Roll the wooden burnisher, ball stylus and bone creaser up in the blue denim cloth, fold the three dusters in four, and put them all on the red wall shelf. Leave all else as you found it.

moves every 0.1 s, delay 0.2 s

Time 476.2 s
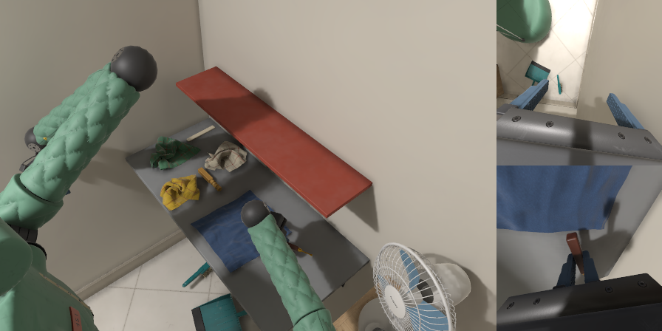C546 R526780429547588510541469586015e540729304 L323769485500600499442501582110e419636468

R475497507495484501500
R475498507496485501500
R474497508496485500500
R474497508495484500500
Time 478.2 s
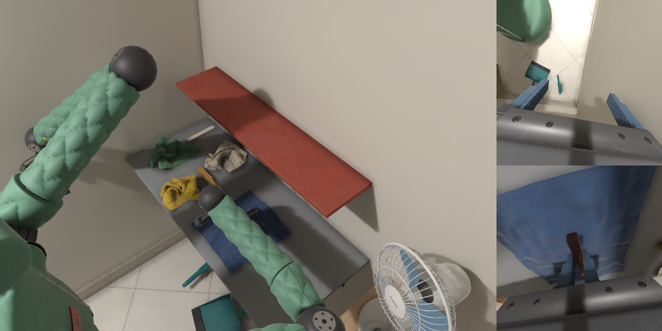C546 R485782450529593523439499579015e535719330 L323769485500600499442501582110e419636468

hold
R500498499
hold
hold
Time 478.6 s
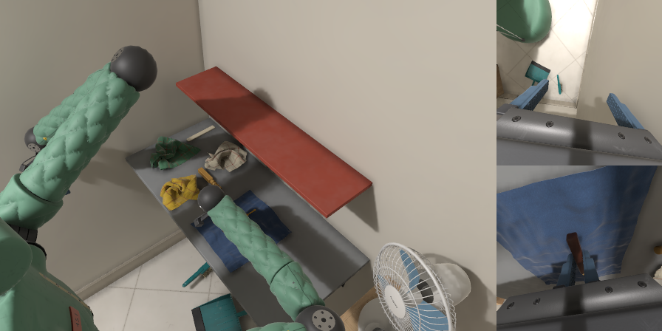C546 R484782450529593524437500578015e535719331 L323769485500600500442500582110e419636468

hold
R500498498
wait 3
R500500499
R500501499
R499504499500501500500
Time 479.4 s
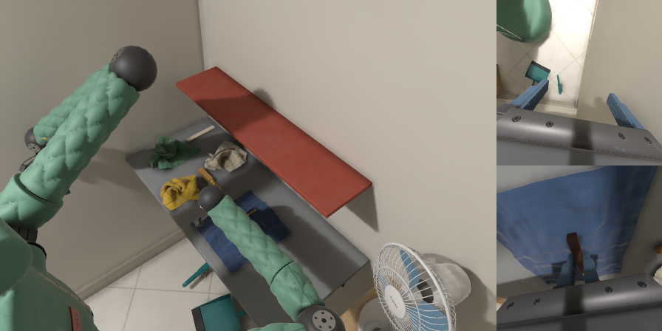C546 R484782450529593524437500578015e535719331 L323769485500600500442501582110e419636468

R499506499500502500500
R499507499500502499500
R500507499500502499500
R500505499
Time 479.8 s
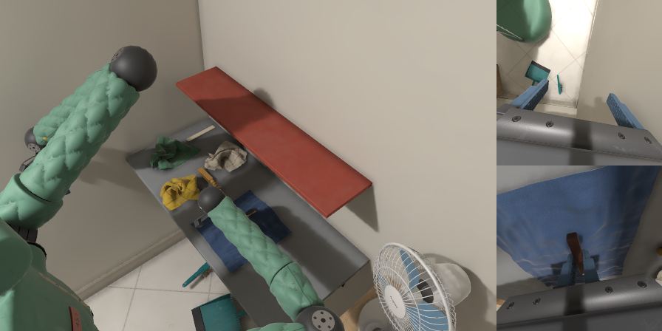C546 R484784450529593523438500579015e535720331 L323769485500600500442501582110e419636468

R500503498500501500500
hold
hold
hold
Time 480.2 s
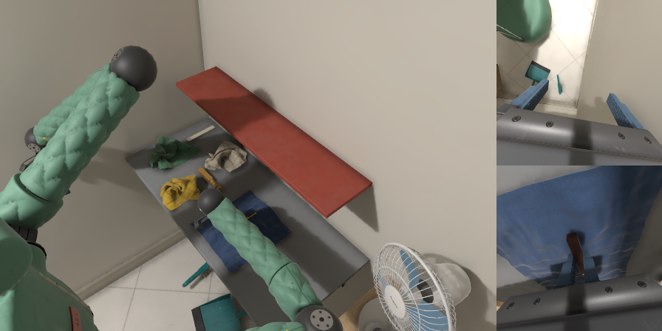C546 R484787450530593522440500580015e534721332 L323769485500600499442501582110e419636468

R499500499
R499502499
R500504499
R500504499
R500504499
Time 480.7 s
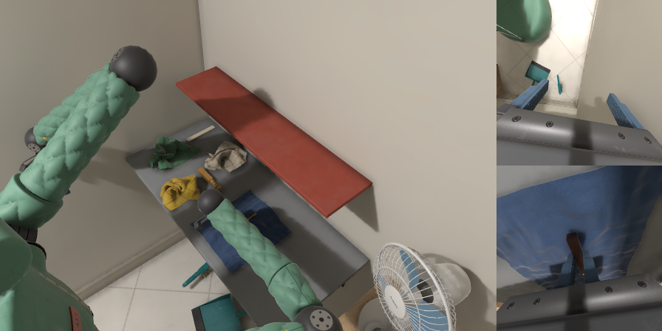C546 R484788450530593522440501580015e534722332 L323769485500600500442501582110e419636468

R499504499
R500498499
R500498499
hold
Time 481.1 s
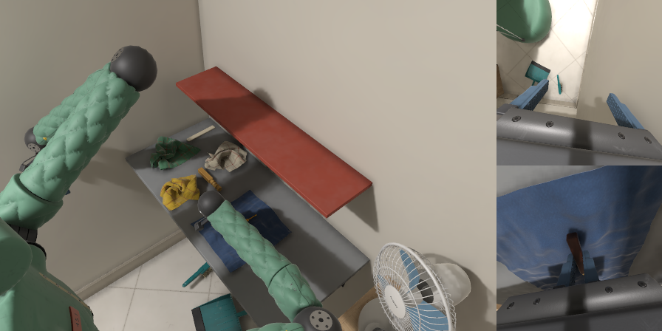C546 R484789450531593522440501580015e534723332 L323769485500600500442500582110e419636468

hold
hold
hold
R499499499500500500513
hold
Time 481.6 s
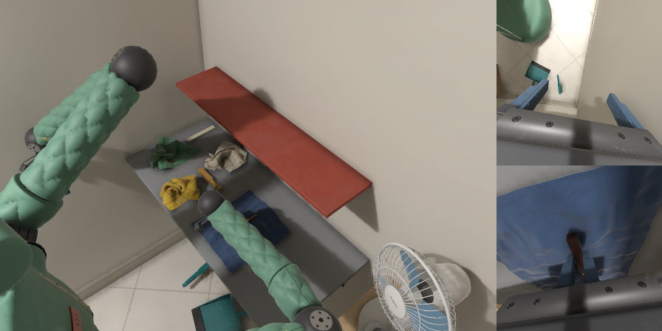C546 R484789450530593522440500580015e534723332 L323769485500600500442501582110e419636468

R499498499
hold
hold
hold
R500498498
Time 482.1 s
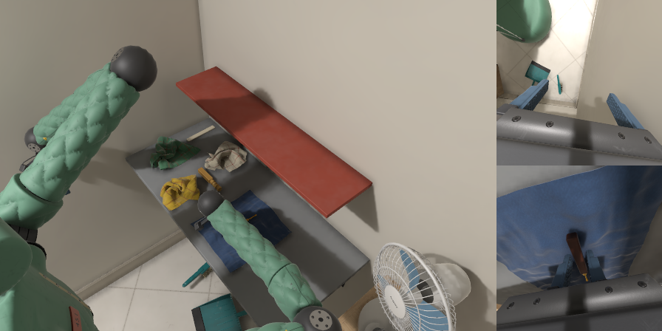C546 R484789450530593522440501580028e534723332 L323769485500600499442501582110e419636468

hold
hold
R499496499
R498492499501500500503
R496484499501501501500
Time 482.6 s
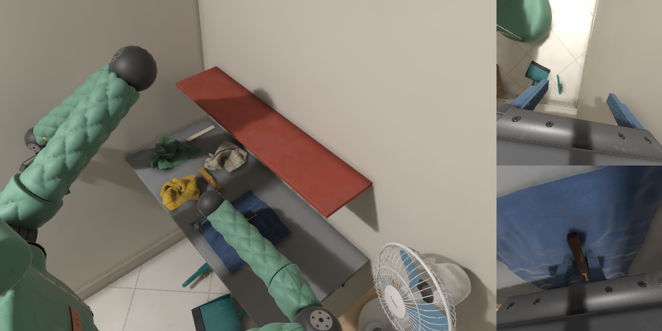C546 R484789450530593522440501580028e534723332 L323769485500600500442501582110e419636468

R495479499501502501500
R494480504501505501500
R493483509501509501500
R492487514502513502500
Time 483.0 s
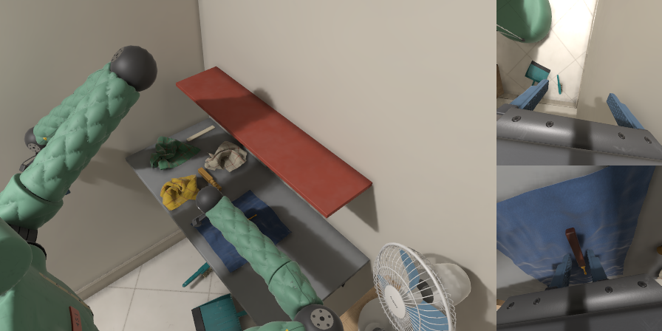C546 R483783450530593523442499581031e534720332 L323769485500600500442500582110e419636468

R491491517502515502504
R491494518502515503500
R491493518502515503500
R491494517502516502500
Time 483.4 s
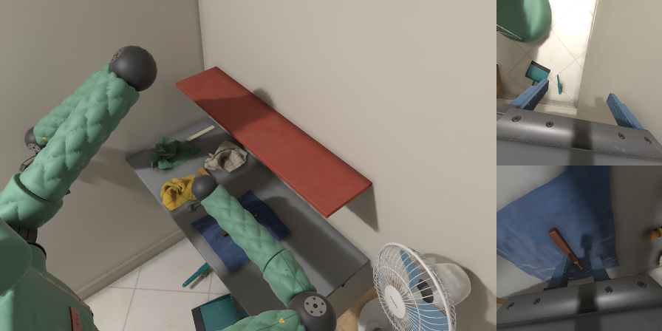C546 R479779457531593519458496591035e531720340 L323769485500600499442501582110e419636468

R491494518502516502504
R491494518502516502500
R491494518502516503500
R491494518502516503500
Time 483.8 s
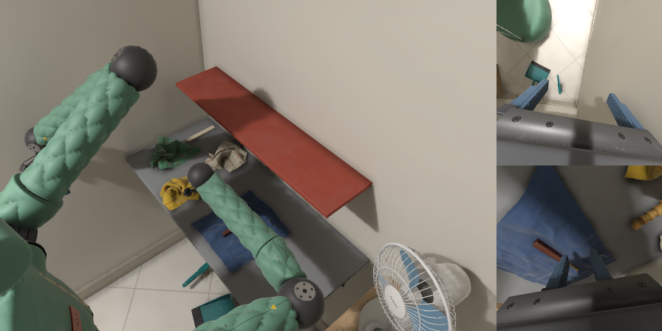C546 R476777465531594514480492598039e526722349 L323769485500600500442501582110e419636468

R491494517503515502503
R491494517503515502500
R492495518502516502500
R492497518501516501500
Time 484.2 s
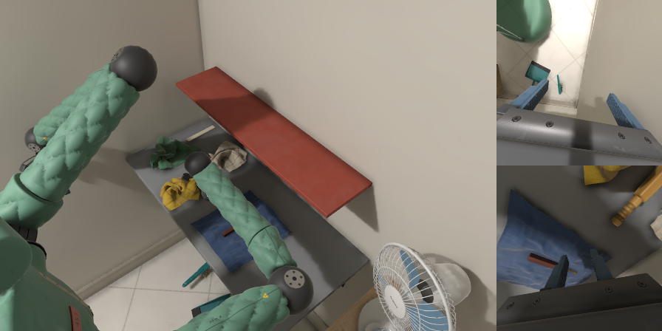C546 R472775473530595510503489599042e521724358 L323769485500600499442501582110e419636468

R493499518501516501500e482510522
R494501517501516501500e482510521
R495502517501516500500e483500521
R495502517501516500500e483487524
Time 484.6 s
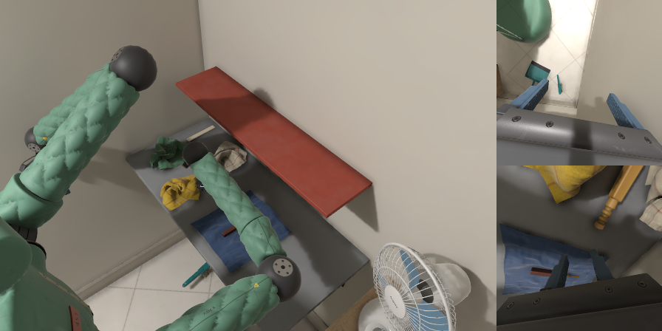C546 R469774481530595504526488596042e514726367 L323769485500600500442501582110e419636468

R494501518501516500500
R495501517501516500500
R495502517501516500500
R495502517501515500500
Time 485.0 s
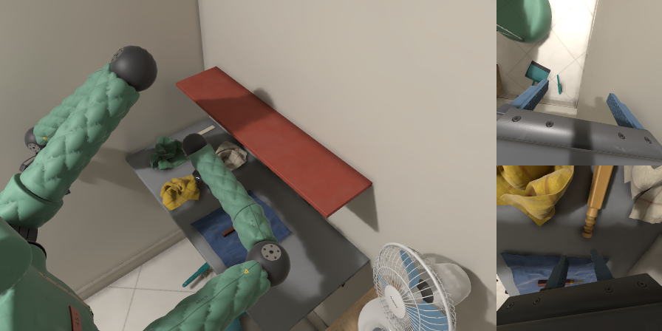C546 R466776488530595498548487587042e508723375 L323769485500600500442501582110e419636467

R494502517501515500500e479498520
R495502515501514500500e480490521
R496501513501513500500e482493517
R497500509501509500500
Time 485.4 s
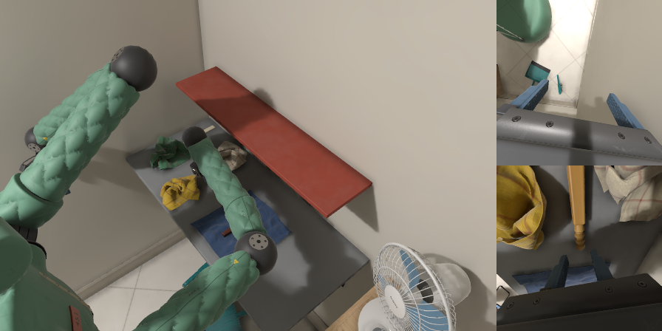C546 R464778496528596492566487574042e500723383 L323769485500600500442500582110e419635467

R497500505501505500500
R499499501
hold
R500498499
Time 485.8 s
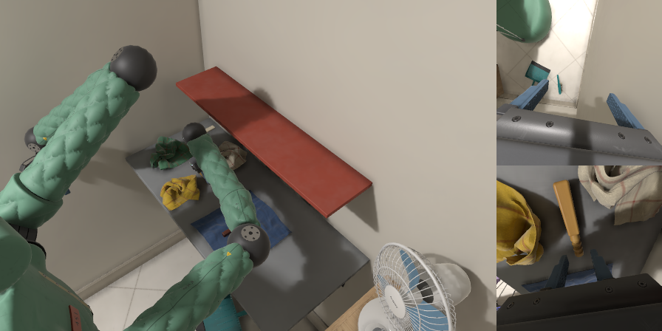C546 R463779500527596489575486565042e495721388 L323769485500600500442501582110e419635467

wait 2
R500500499500501501500
R500503499500501501497
R500508499499501501500
R500512500498500501497
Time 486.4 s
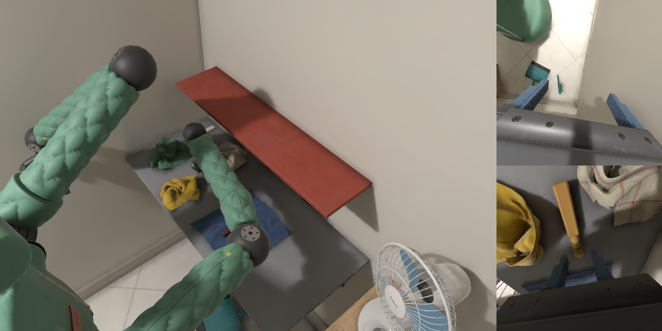C546 R463779500527596489575487565042e495721388 L323769485500600499442501582110e419635467

R501514500498500502500
R501513499
R500512499
R500509499
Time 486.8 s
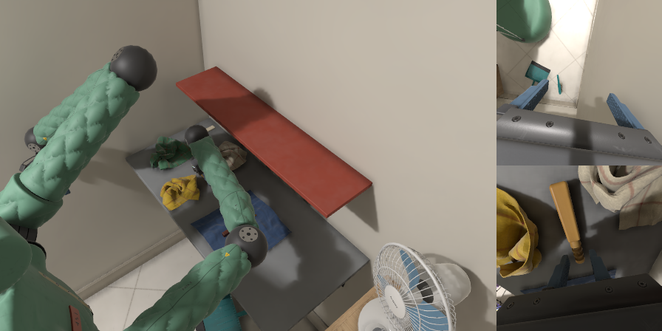C546 R464784501525596487575490565038e493724389 L323769485500600500442501582110e419635467

R499505499
R500502498
hold
R500499499500501500500
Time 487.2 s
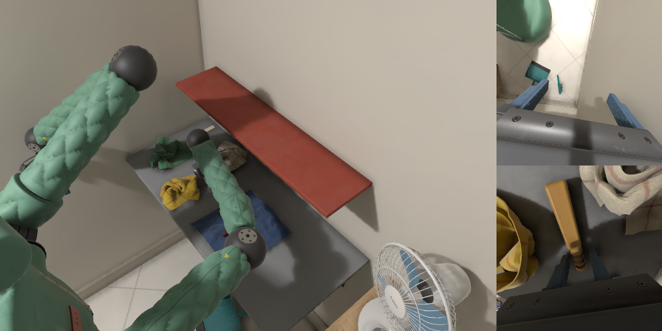C546 R464788501524596487576490565038e493726389 L323769485500600500442501582110e419635467

hold
hold
R500498498500500500481
hold
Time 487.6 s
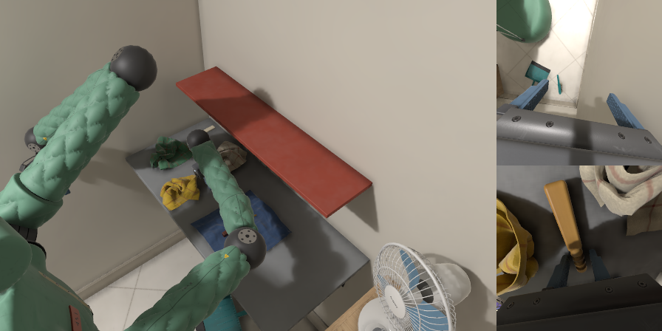C546 R464789501524596486576490564038e493726389 L323769485500600500442501582110e419635467

hold
hold
R500498499501500500490
R500498499501500500490
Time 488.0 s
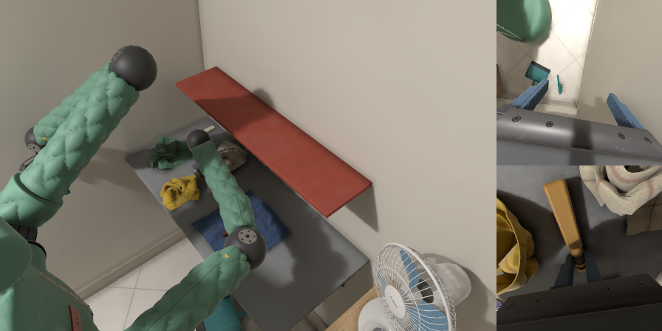C546 R464789501524596486576490564021e493726389 L323769485500600500442501582110e419635467

R500498499500500500490
hold
hold
R499498498
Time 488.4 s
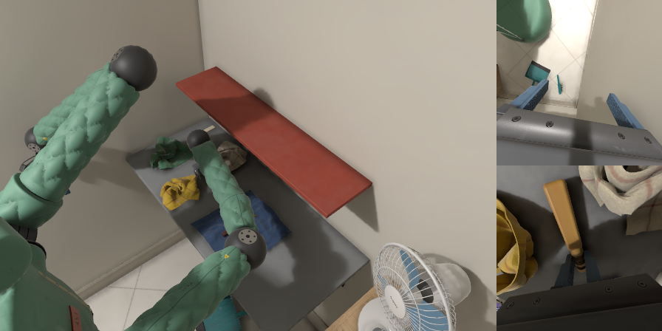C546 R464789501524596486576490564020e493726389 L323769485500600500442500582110e419635467

hold
hold
hold
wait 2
R500496499
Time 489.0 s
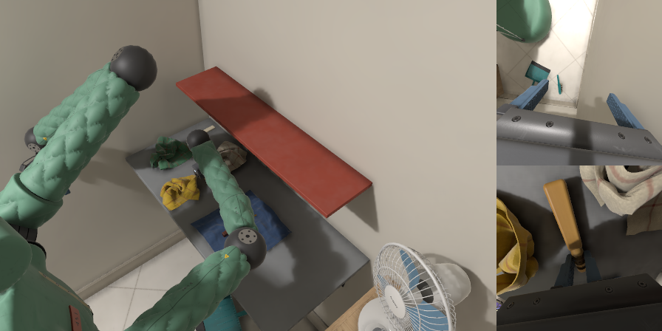C546 R464789501524596486576490564020e493726389 L323769485500600500442501582110e419635467

R500492498501499499500
R500486496502499498500
R501480494502498498500
R505478489502496498500
R510478483502494498500
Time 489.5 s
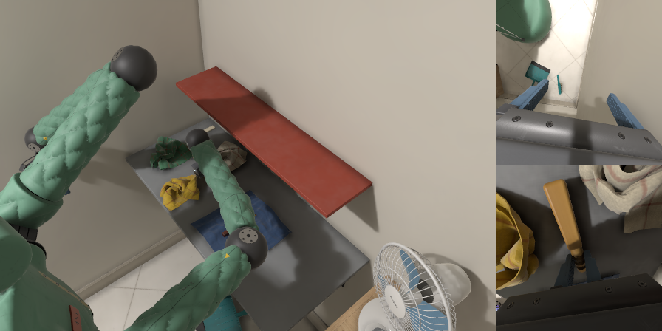C546 R464787500525596488575488565020e494725388 L323769485500600499442501582110e419635467

R518482474501491499500
R523485467501487500500
R527489463501485500500
R527490462501485500500e532498462
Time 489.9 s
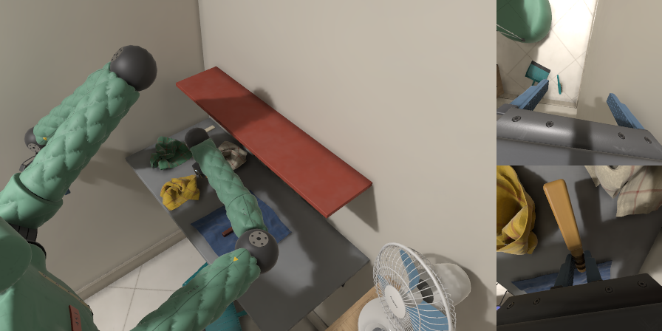C546 R468779494529595493569485571020e502720381 L323769485500600499442501582110e419635467

R524491465500485500500e527500465
R521493470499484500500
R515495480499484500500
R510498488498484500500
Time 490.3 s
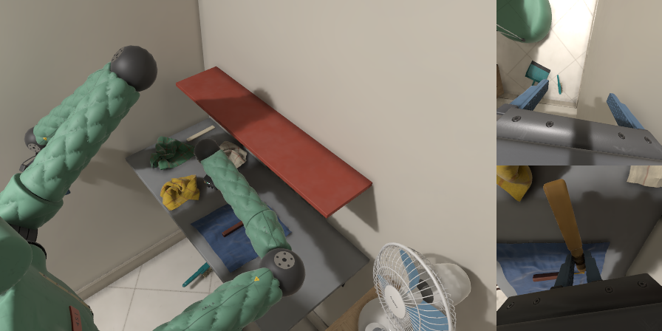C546 R479775479530595501552483584020e517717365 L323769485500600500442501582110e419636467

R506499492498484500500
R505499494498484500500
R504500495498484500500
R504500494498484500500
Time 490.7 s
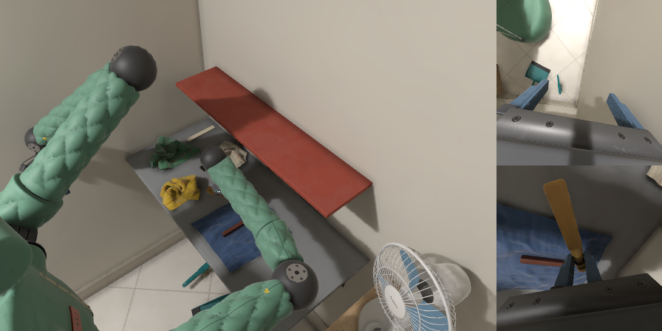C546 R484774473529595505531485594020e523715357 L323769485500600499442501582110e419636468

R504500494499484500500
R505499494499485500500
R504500495498484500500
R504500495498484500500
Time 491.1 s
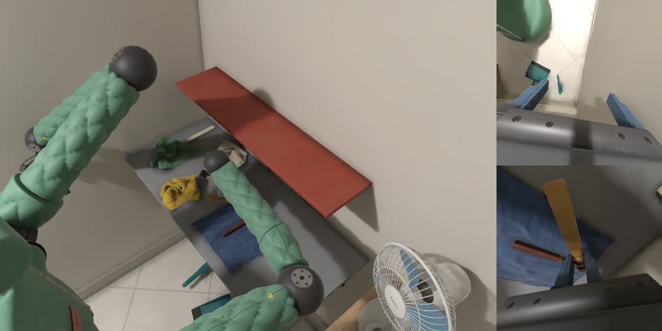C546 R486775472528596509508488599020e525713352 L323769485500600500442501582110e419636468

R504500495498484500500
R504499494498484500500
R504499494498484500500
R504500494499485500500
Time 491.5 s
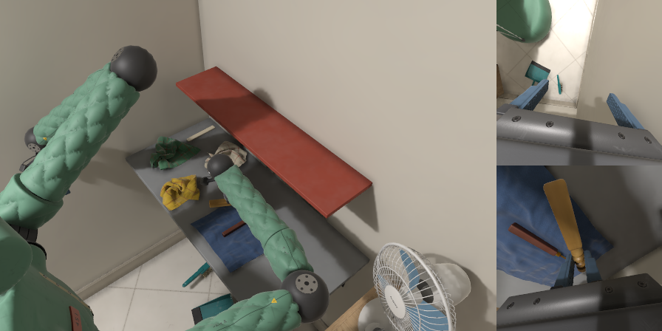C546 R488776470525596513485491598020e528712349 L323769485500600499442501582110e419636468

R504500494499484500500
R504500495498484499500
R504500495498485499500
R503502494498486500500
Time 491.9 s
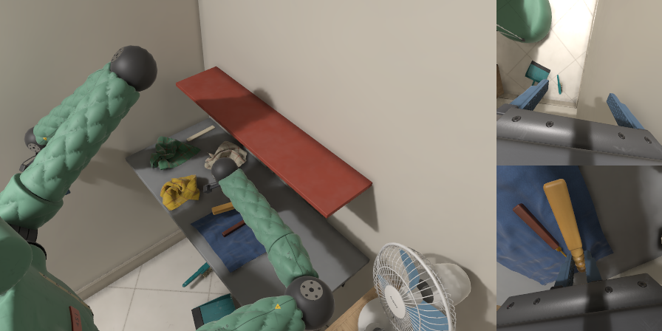C546 R490776468522596516462493592020e530711344 L323769485500600500442501582110e419636468

R504506494499488500500
R503510495499491500500
R502510495499494500500
R502508496
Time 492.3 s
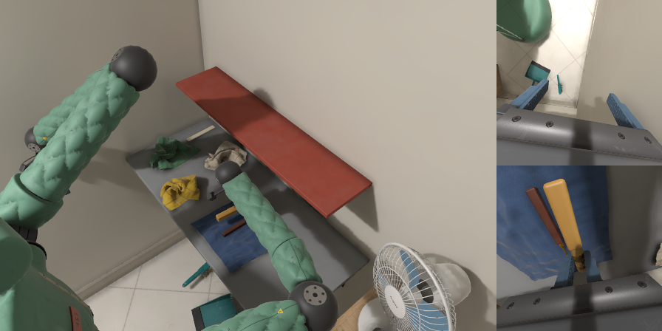C546 R492778466519596518444496583020e531711341 L323769485500600499442501582110e419636468

R501503498
hold
hold
hold
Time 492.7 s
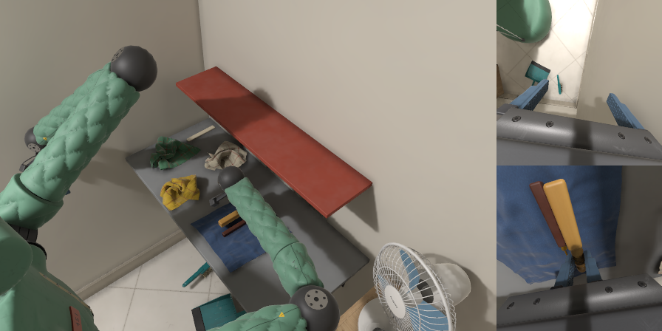C546 R493782465518597518440497580020e532713340 L323769485500600499442501582110e419636468

R501498497
R503499495
R507499491
R511499487499500499500
R514499484
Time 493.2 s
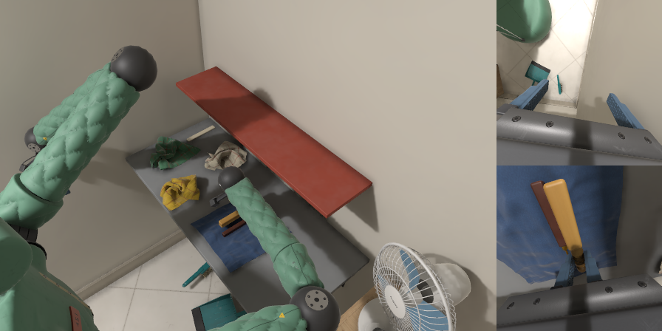C546 R493782465519597518440497580020e532713339 L323769485500600499442501582110e419636468

R513500484499499499500
R512502486499499499500
R508504490
R504506494
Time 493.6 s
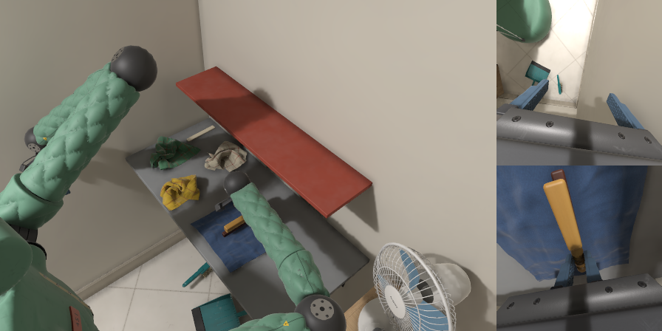C546 R499782459520597517439498580020e534712333 L323769485500600500442501582110e419636468

R501507497
R500505498
R500502499
R500500499
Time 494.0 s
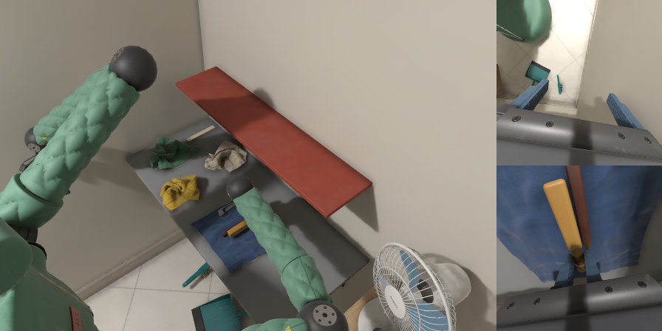C546 R501785457520597517439499579020e535713331 L323769485500600499442501582110e419636468

hold
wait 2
R499500498
R499502498
R500503499
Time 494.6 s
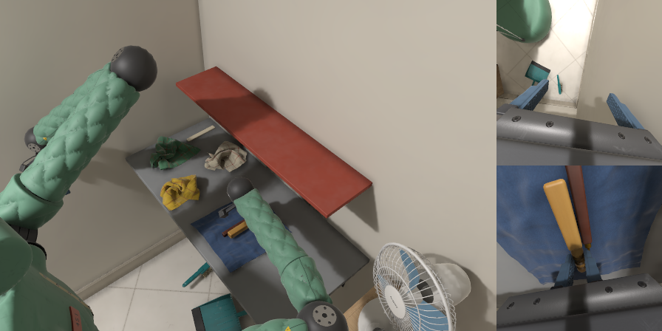C546 R501786457520597517439499579020e535714331 L323769485500600500442501582110e419636468

R500504499
R500504499
R500504499
R500498499
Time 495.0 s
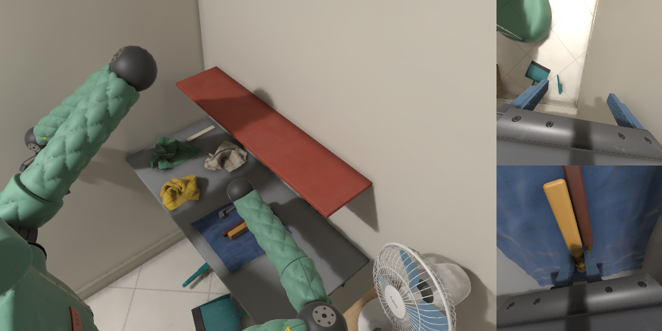C546 R501788457520597516439499579020e535715331 L323769485500600500442501582110e419636468

hold
hold
hold
hold
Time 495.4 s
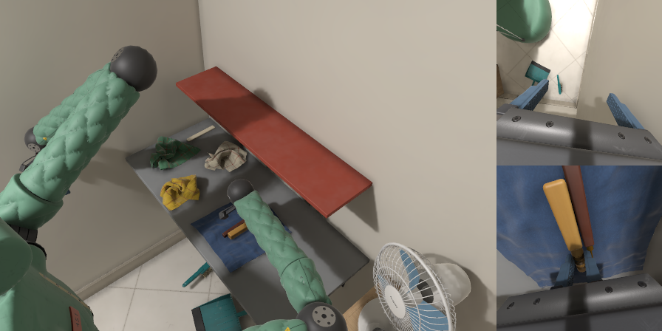C546 R501789457520597516439499579020e535715331 L323769485500600500442501582110e419636468

hold
R500498498500500500510
R500498497500500500507
hold
R500498498
